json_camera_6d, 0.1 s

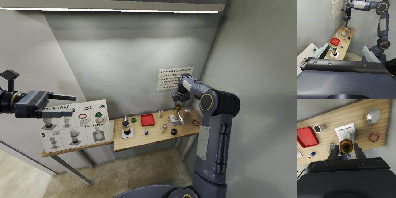R 231 55 761, 0 79 62, 100 -3 3, 49. L -307 23 390, 82 10 57, 48 44 -76, 110. Base. Camera 684, 0 -79 -62
{"right": {"position": [0.231, 0.055, 0.761], "rotation": [-0.043, -0.617, 0.786, 0.999, -0.027, 0.034], "gripper": 0.049}, "left": {"position": [-0.307, 0.023, 0.390], "rotation": [0.323, -0.892, -0.316, 0.476, 0.442, -0.761], "gripper": 0.110}, "base": [0.000, 0.000, 0.000]}

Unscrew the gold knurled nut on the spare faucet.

{"right": {"position": [0.231, 0.055, 0.761], "rotation": [0.431, -0.557, 0.710, 0.902, 0.266, -0.339], "gripper": 0.049}, "left": {"position": [-0.307, 0.023, 0.389], "rotation": [0.323, -0.892, -0.316, 0.476, 0.442, -0.760], "gripper": 0.110}, "base": [0.000, 0.000, 0.000]}
